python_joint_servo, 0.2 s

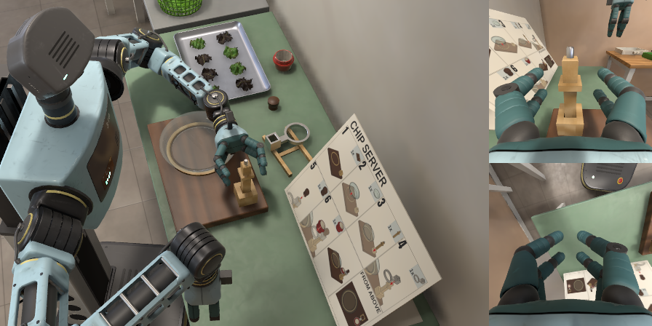R joints 142 77 -122 125 -70 99 130, 361 -300 201, 0 1 -100, -12 99 1, 18, tips 19 -17 131, 19 17 131, -19 17 131, -19 -17 131. L joints 2 56 -28 127 -48 23 -174, 417 53 136, 39 -92 0, -92 -39 -1, 76, tips 19 46 131, 19 -46 131, -19 -46 131, -19 46 131. Torso joints 667. Base. Camera 455 -683 1200, -3 58 -81, 100 6 1
right.servo_j([2.476, 1.345, -2.130, 2.180, -1.227, 1.731, 2.262])
right.gripper.move(0.018)
right.move_thumb(0.019, -0.017, 0.131)
right.move_index(0.019, 0.017, 0.131)
right.move_middle(-0.019, 0.017, 0.131)
right.move_ring(-0.019, -0.017, 0.131)
left.servo_j([0.029, 0.982, -0.484, 2.215, -0.837, 0.393, -3.031])
left.gripper.move(0.076)
left.move_thumb(0.019, 0.046, 0.131)
left.move_index(0.019, -0.046, 0.131)
left.move_middle(-0.019, -0.046, 0.131)
left.move_ring(-0.019, 0.046, 0.131)
torso.move(0.667)
base.move(0.000, 0.000, 0.000)

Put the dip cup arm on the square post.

right.servo_j([2.477, 1.346, -2.130, 2.182, -1.229, 1.730, 2.263])
right.move_thumb(0.019, -0.018, 0.130)
right.move_ring(-0.019, -0.016, 0.131)
left.servo_j([0.015, 0.983, -0.472, 2.217, -0.833, 0.398, -3.036])
left.gripper.move(0.078)
left.move_thumb(0.019, 0.047, 0.131)
left.move_index(0.019, -0.047, 0.131)
left.move_middle(-0.019, -0.047, 0.131)
left.move_ring(-0.019, 0.047, 0.131)
